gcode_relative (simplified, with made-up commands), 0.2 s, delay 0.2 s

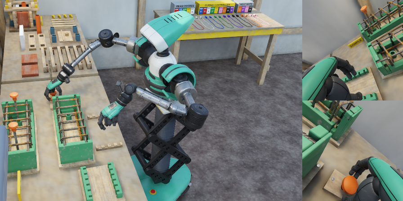R 615 -347 58, 0 0 -100, 99 -12 0, 49, tips 15 12 125, 23 77 126, 6 74 125, -10 40 66, -21 39 60. L 462 301 274, 0 0 -100, -100 -6 0, 41, tips 15 -19 125, 24 -74 125, 6 -74 126, -9 -40 65, -21 -39 60. Base. Camera 878 1527 1284, -38 -74 -55, -91 41 7

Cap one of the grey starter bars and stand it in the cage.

T1 G91 G1 X0.0 Y0.0 Z0.0 A0.0 B0.0 C0.0 S37.2
T1 M100 (thumb) 0.0 3.4 0.0
T1 M100 (index) 0.0 -3.7 0.0
T1 M100 (middle) 0.0 2.5 0.1
T2 G91 G1 X0.0 Y0.0 Z0.0 A0.0 B0.0 C0.0 S40.4
